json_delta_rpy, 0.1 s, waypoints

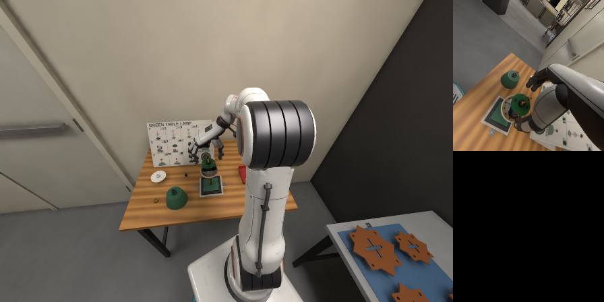R 525 -67 253, 1 0 -100, 36 93 1, 98, tips 21 7 177, 34 126 178, 9 126 178, -14 57 94, -30 56 85. Camera 13 115 797, 64 -36 -68, -49 -87 0

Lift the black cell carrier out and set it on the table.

{"arm": {"position": {"x": 0.5, "y": 0.3, "z": -27.0}, "rotation": {"roll": -0.1, "pitch": 0.2, "yaw": -0.7}, "thumb": {"thumb_x": 0.1, "thumb_y": 0.1, "thumb_z": 0.0}, "index": {"index_x": 0.0, "index_y": -0.6, "index_z": 0.0}, "ring": {"ring_x": 0.0, "ring_y": 0.1, "ring_z": -0.1}, "little": {"little_x": 0.3, "little_y": 0.1, "little_z": 0.0}}}
